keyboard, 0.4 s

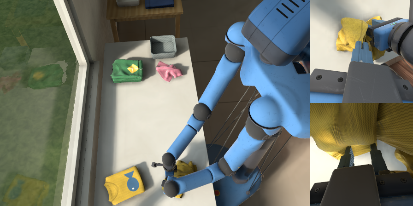R 10 1651 586, 0 100 -5, 4 -5 -100, 36. L 11 1527 499, -2 91 42, 31 -39 87, 2. Base. Camera 1676, -4 83 56, 100 5 0

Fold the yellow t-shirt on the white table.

R> f1 L> x2
